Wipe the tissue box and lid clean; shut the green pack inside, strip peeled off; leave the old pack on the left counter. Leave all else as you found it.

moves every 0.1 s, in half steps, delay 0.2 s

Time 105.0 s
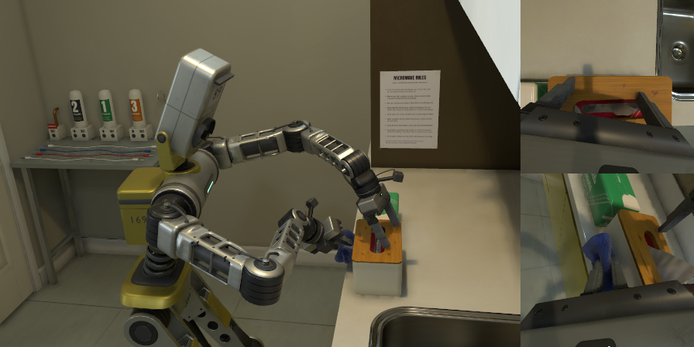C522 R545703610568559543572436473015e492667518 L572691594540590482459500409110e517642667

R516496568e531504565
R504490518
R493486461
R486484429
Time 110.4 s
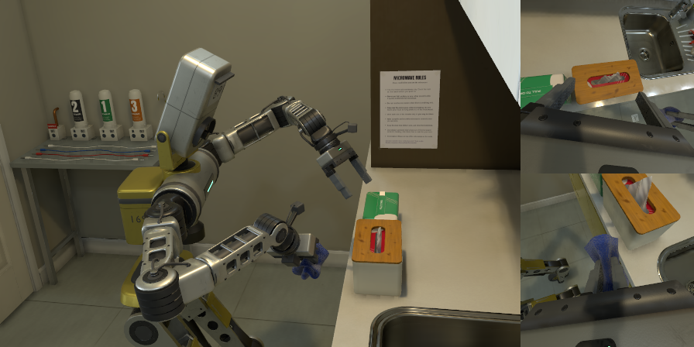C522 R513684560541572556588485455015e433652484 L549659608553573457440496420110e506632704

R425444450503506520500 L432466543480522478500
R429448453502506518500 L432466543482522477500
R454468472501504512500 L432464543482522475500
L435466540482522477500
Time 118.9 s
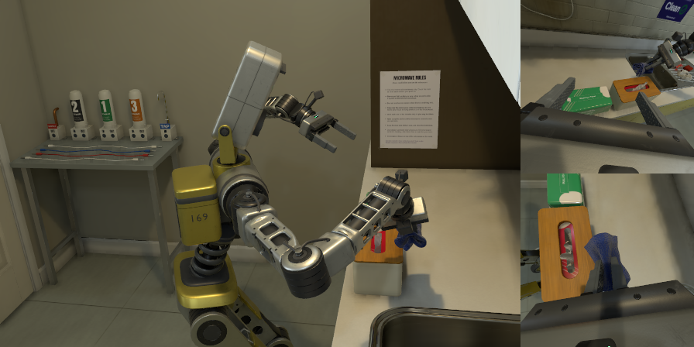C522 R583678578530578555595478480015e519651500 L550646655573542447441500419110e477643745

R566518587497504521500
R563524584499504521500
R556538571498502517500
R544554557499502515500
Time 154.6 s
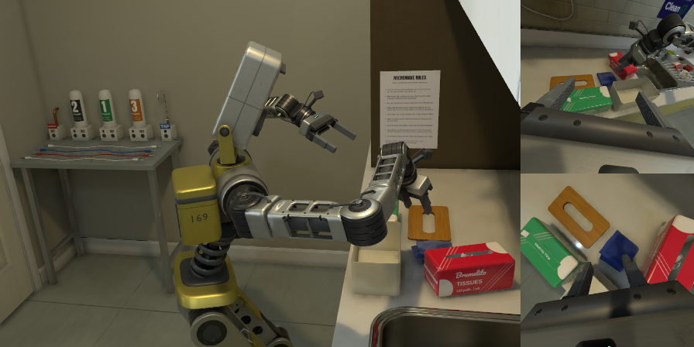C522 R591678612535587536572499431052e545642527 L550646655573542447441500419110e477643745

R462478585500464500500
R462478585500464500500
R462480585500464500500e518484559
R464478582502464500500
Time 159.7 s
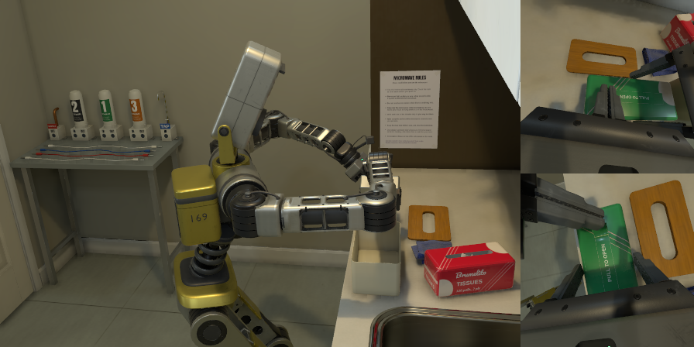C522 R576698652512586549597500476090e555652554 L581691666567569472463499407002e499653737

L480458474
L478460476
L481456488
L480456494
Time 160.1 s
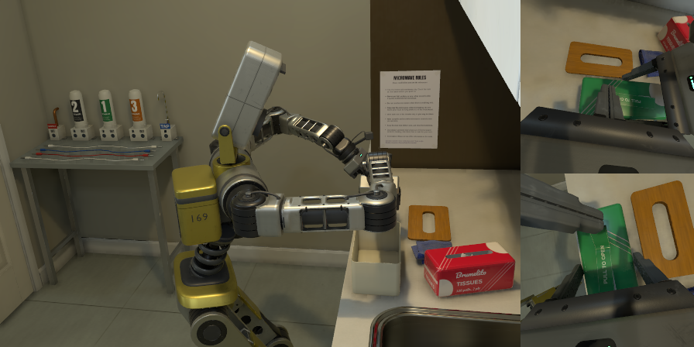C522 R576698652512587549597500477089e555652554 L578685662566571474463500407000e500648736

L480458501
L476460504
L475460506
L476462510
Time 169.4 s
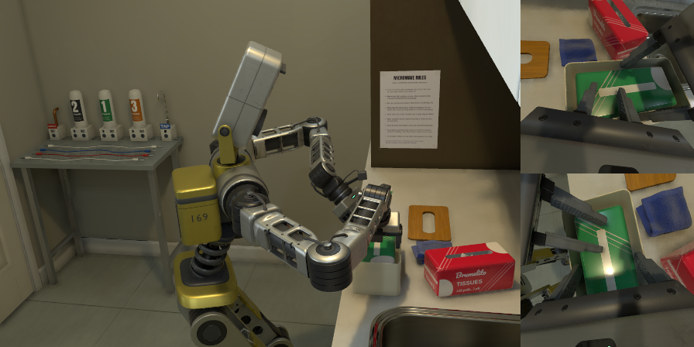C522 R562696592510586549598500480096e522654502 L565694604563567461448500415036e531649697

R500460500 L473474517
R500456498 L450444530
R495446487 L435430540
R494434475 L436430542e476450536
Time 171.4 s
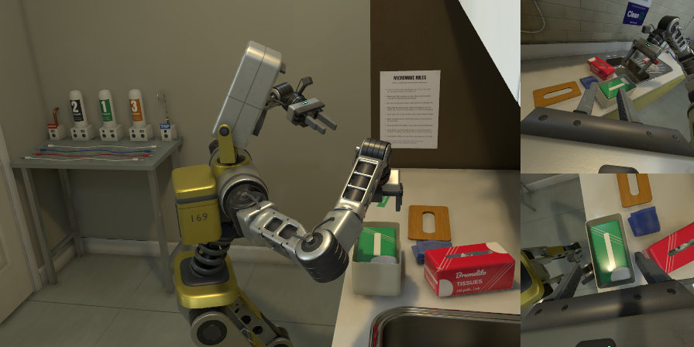C522 R560663582510586549598500480095e519647500 L539634657559534427422500437036e467648748

R505502505498500500460
R529512534500502500460
R555526567500502500460
R569532583
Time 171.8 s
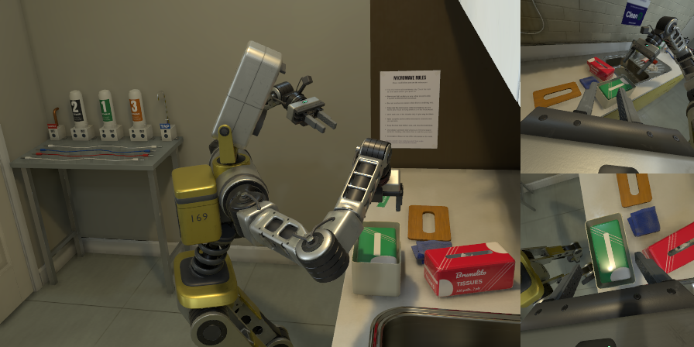C522 R560664582510587549598500480095e519647501 L539634657559534427422500437036e467648748

R569532585e573490567
R569532585500502498460
R569532585501502498460
R569532586502502500460
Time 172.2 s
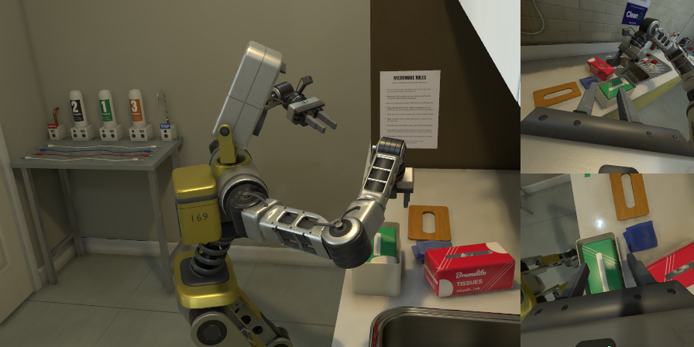C522 R575670600510587549598500479055e538645516 L539634657559534427422500437036e467648747

R569532585500502500490
R569532585
R571532584
R571532586
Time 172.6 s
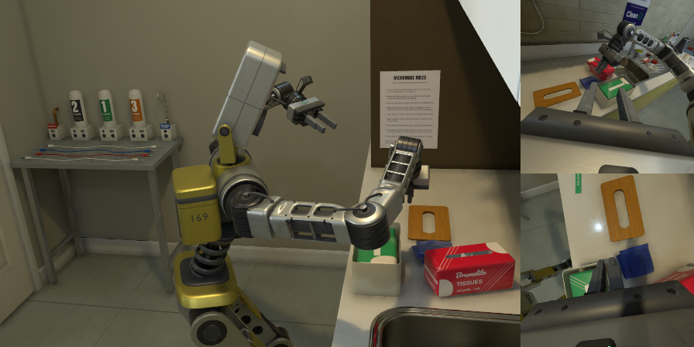C522 R589677618510587548598501478008e549647534 L539634657559534427422500437036e467648747

R571532584501502498500
R571530584
R566528579
R540518550
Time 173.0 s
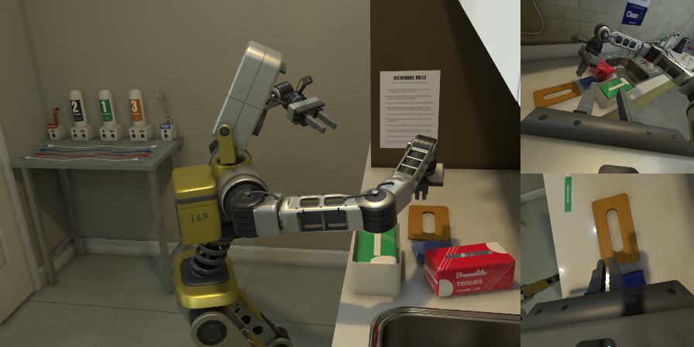C522 R604684637511587549597500478008e556649557 L539634657559534427422500437036e467648748

R514506517
hold
hold
hold
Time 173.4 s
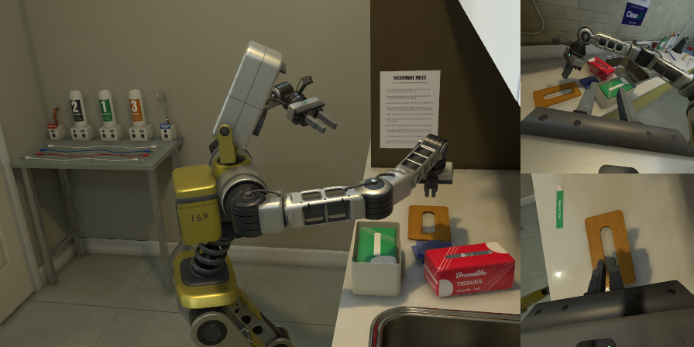C522 R611687645511587549597500477008e556650567 L539634657559534427422500437036e467648747

hold
R502500500
hold
hold
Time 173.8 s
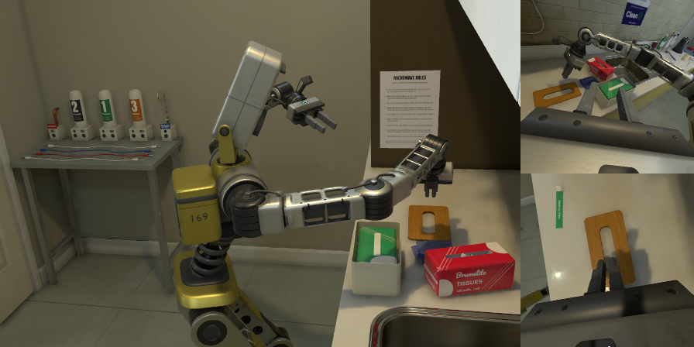C522 R611687645512586549597500477008e556650566 L539634657559534427422500437036e467648747

hold
R499544502500502500500
R499586502
R501608504
R501598506
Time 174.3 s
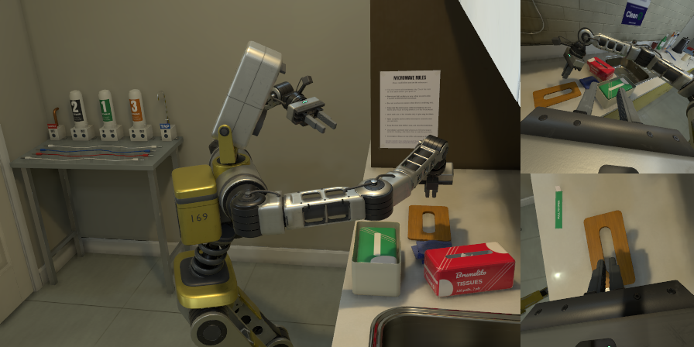C522 R611693646512587549597500476008e556654566 L539634657559534427422500437036e467648748

R501574512 L500500500
R503546514500502500500
R504534518
R504532518
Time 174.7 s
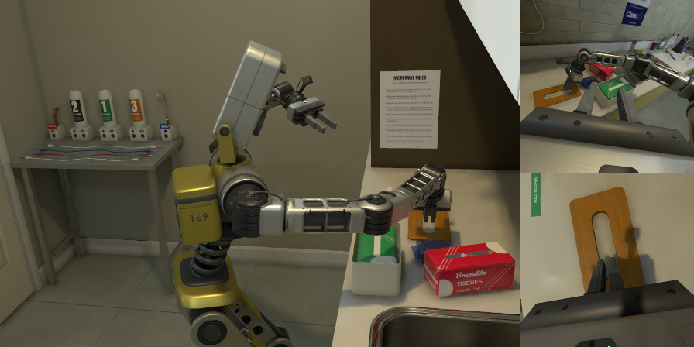C522 R612711647512586549597500476008e556662569 L540634657559534427422500437036e467648748

R503520512
hold
hold
hold
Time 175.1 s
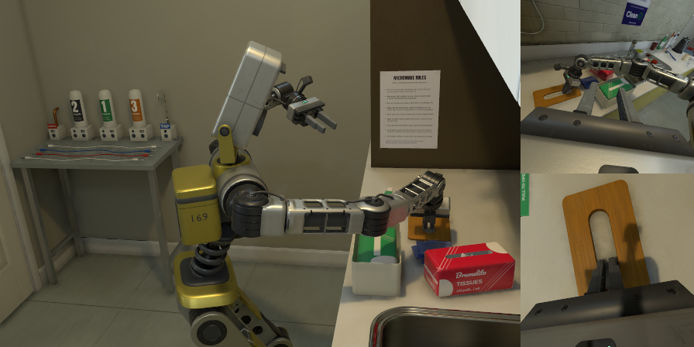C522 R612716650512587549597500476008e555664572 L539634657559534427422500437036e467648748

R500502500500500500524
hold
hold
hold
hold
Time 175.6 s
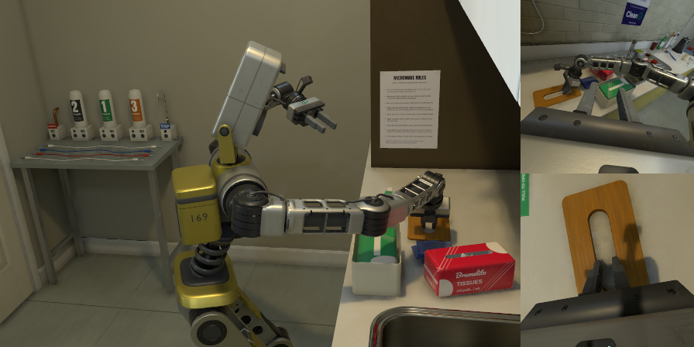C522 R612716650512586549597500476020e555664572 L539634657559534427422500437036e467648748

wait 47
R502478500
R502434500
R500396502
R498386500
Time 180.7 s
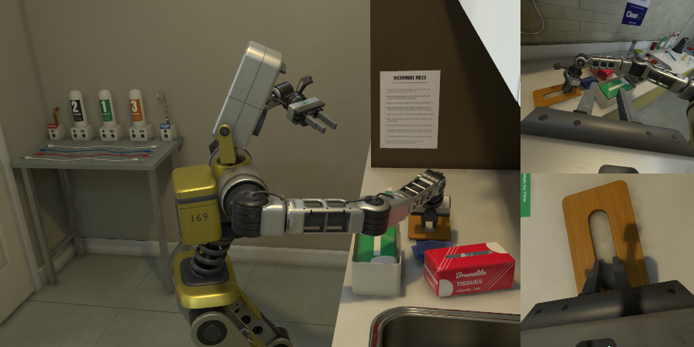C522 R613711650512587548597500476020e555661572 L540634657559534427422500437036e467648747

R492396492
R480412474
R465440455500498500500
R453472441
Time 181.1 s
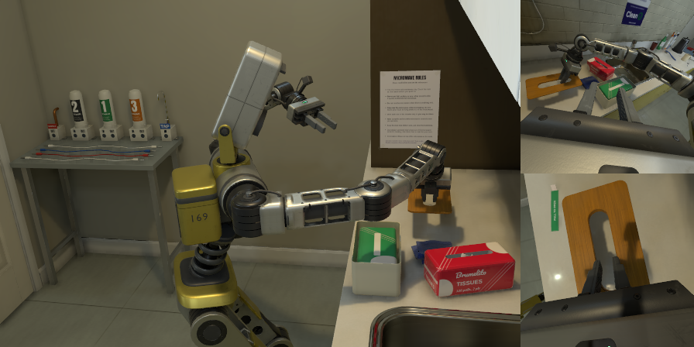C522 R611689648512587548597500476020e556651568 L540634657559534427422500437036e467648748

R446494435e489496400
R443502431500498502500e484498403
R443502431
R442502429
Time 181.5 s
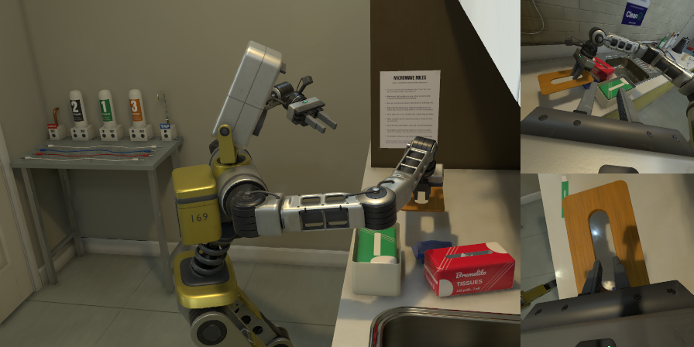C522 R600685634512587549597500477020e554649548 L540634657559534427422500437036e467648748

R442502429500498500500
R443502431
R443502431500498502500
R445502431500498502500
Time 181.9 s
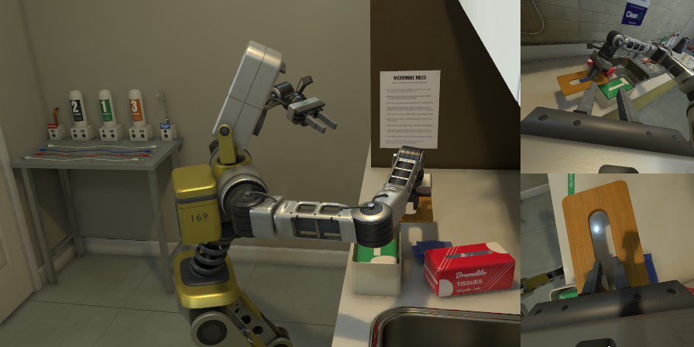C522 R588685619512587549597499477020e547650530 L540634657559534427422500437036e467648748

R445502431
R443502431500498500500
R443500431
R445500431500498502500
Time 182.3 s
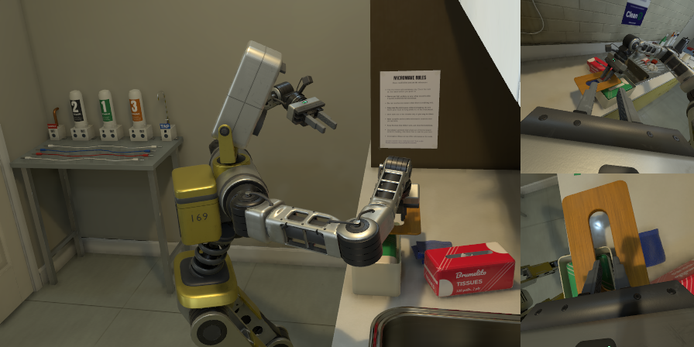C522 R576686604511586549598499478020e537651514 L540634657559534427422500437036e467648748

R445500431
R443502431500498502500
R457500446500498500500
R480500474
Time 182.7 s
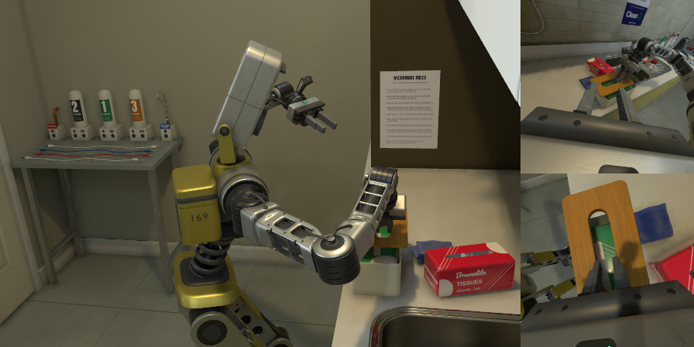C522 R564686590510586549598500479020e522652502 L540634657559534427422500437036e467648748

hold
hold
R500500500
hold
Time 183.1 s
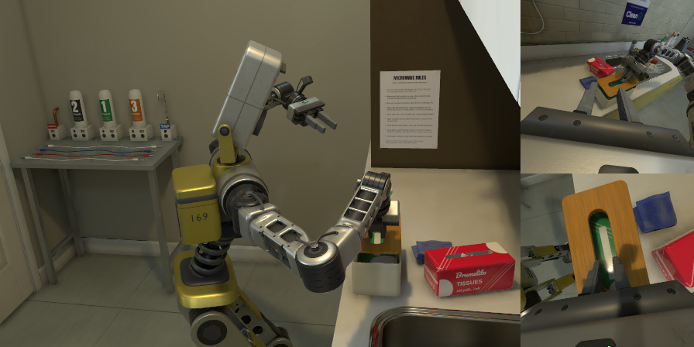C522 R561686586510586549598500480020e518652499 L540634657559534427422500437036e467648748

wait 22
R500520498
R501538496
R500538498
R500524498
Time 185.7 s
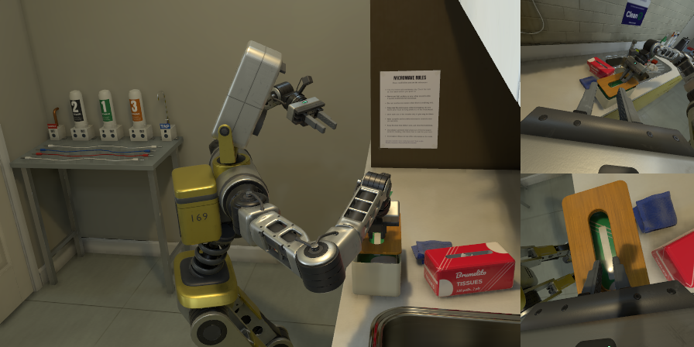C522 R561689586510587549598500480020e517653499 L539634657559534427422500437036e467648748

R500510500
hold
hold
hold
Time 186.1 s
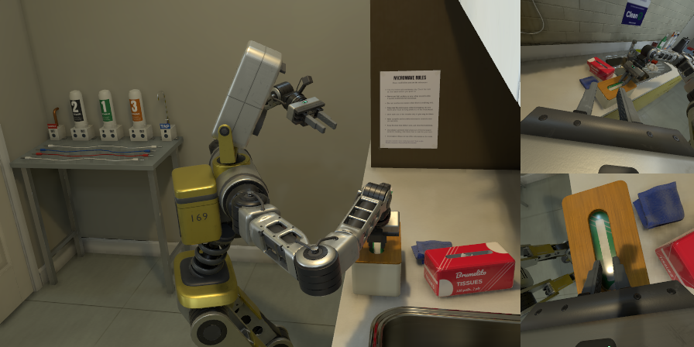C522 R561693586510586549598500480020e516654499 L539634657559534427422500437036e467648748

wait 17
R500502500498500500490
R500502500498500500490
hold
hold
hold
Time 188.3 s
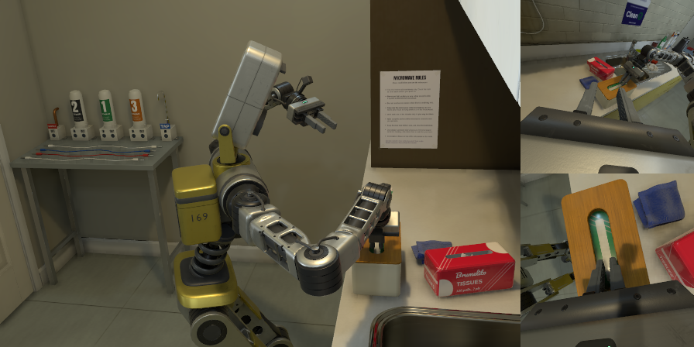C522 R561693586510587549598500480010e517654499 L540634657559534427422500437036e467648748

hold
R500500500500500500503
R500482500
R500458500500500500495
R500460500
R500482500
hold
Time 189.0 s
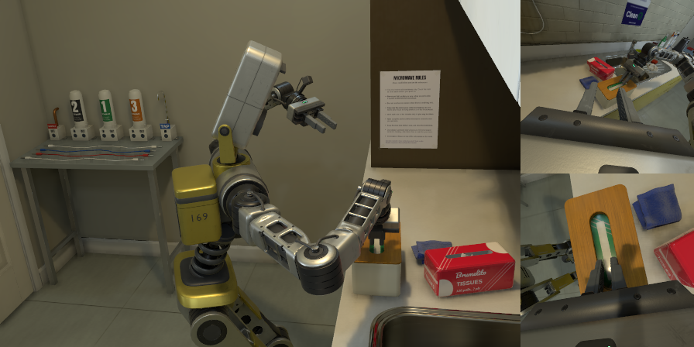C522 R561687586510587549598500480006e517653499 L540634657559534427422500437036e467648748

hold
hold
hold
R498466490500500500540
R495432479500500500540
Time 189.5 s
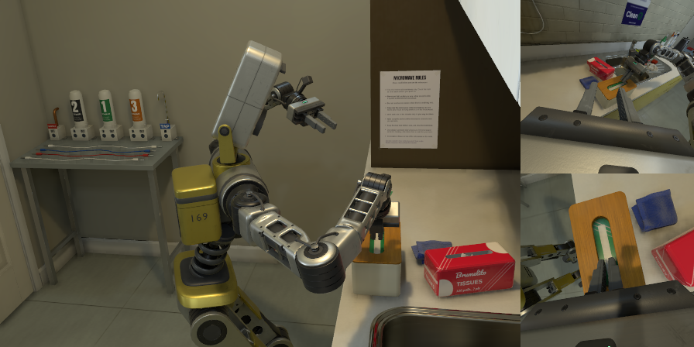C522 R561686586510587549598500480006e518653499 L540634657559534427422500437036e467648748

R494418473500502500540e489478496
R494420473500500500528
R496420474
R496426476
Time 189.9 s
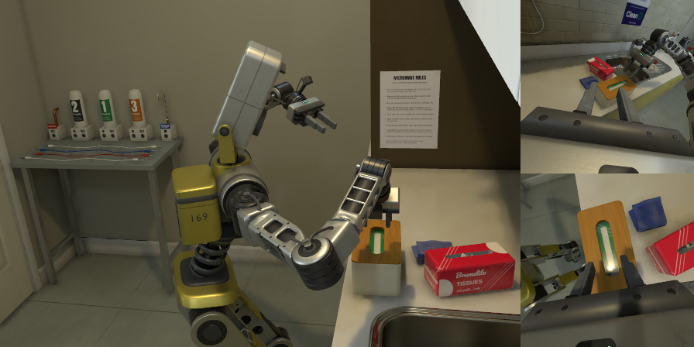C522 R560671581511587549598500479046e516649498 L539634657559534427422500437036e467648748

R496452484
hold
hold
hold
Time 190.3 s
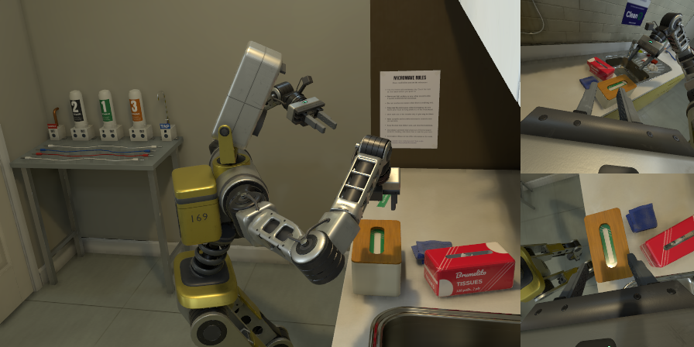C522 R559660577510587549598500480070e516647499 L539634657559534427422500437036e467648747

hold
hold
hold
hold
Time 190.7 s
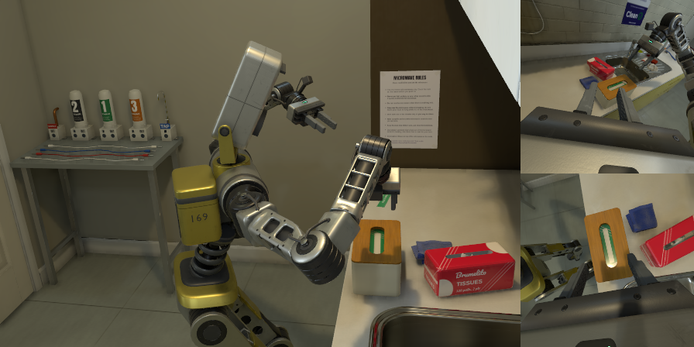C522 R559660577510587549598500480070e516647499 L539634657559534427422500437036e467648747

hold
hold
hold
hold
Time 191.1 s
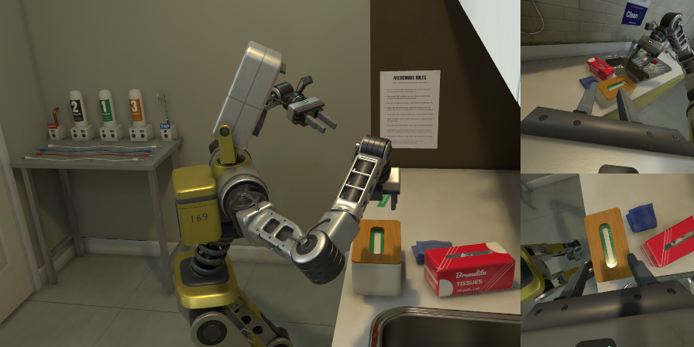C522 R559660577510587549598500480070e516647499 L540634657559534427422500437036e467648747

done
